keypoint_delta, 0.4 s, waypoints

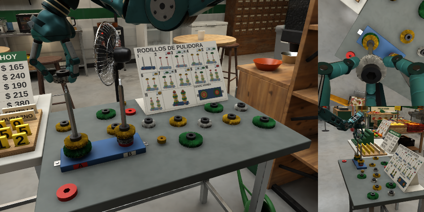R -259 176 580, 0 100 0, 89 0 46, 49, tips 0 -32 152, 28 16 152, -29 17 152. Base. Camera 452, -1 42 91, 100 2 0

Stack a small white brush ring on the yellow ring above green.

R500548499512500506485500495t500516494i480488491m521488491 B500500500
